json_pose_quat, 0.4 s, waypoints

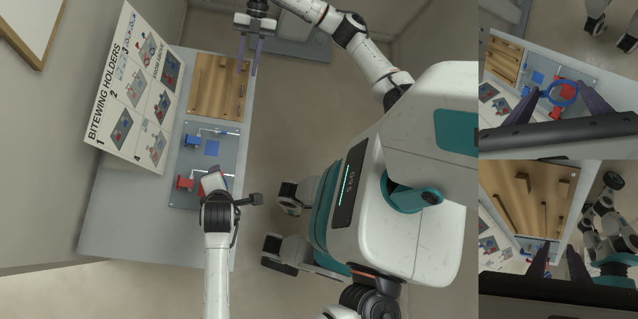R 467 -338 100, -14 69 -71, -98 -20 0, 38. L 418 56 129, 7 -44 -90, -63 68 -38, 87. Base. Camera 406 229 960, -2 -30 -95, -94 -32 11
{"right": {"position": [0.467, -0.338, 0.100], "rotation": [0.241, -0.716, 0.585, 0.295], "gripper": 0.038}, "left": {"position": [0.418, 0.056, 0.129], "rotation": [0.042, 0.332, -0.915, 0.224], "gripper": 0.087}, "base": [0.000, 0.000, 0.000]}

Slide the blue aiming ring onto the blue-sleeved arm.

{"right": {"rotation": [0.242, -0.716, 0.585, 0.295]}, "left": {"position": [0.396, -0.041, 0.130], "rotation": [-0.135, 0.195, -0.968, 0.082], "gripper": 0.077}}
